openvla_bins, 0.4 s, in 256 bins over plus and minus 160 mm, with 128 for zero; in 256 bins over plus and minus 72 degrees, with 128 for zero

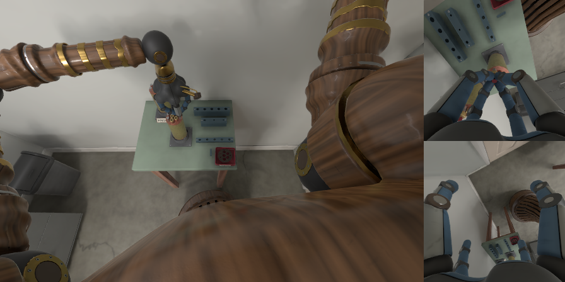R 667 -88 478, 0 43 90, -93 34 -16, 195, tips 0 -110 179, 109 0 179, 0 109 179, -109 0 179. L -149 -132 689, 0 43 90, 36 84 -40, 8, tips 0 14 179, 14 0 179, 0 -14 179, -13 0 179. Base. Camera 823, 0 -43 -91

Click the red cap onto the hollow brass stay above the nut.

128 128 128 128 128 128 255 128 128 128 128 128 128 128 128 128 128 128 128 128 129 128 128 128 128 15 128 138 133 145 128 137 128 111 137 112 128 137 128 128 128
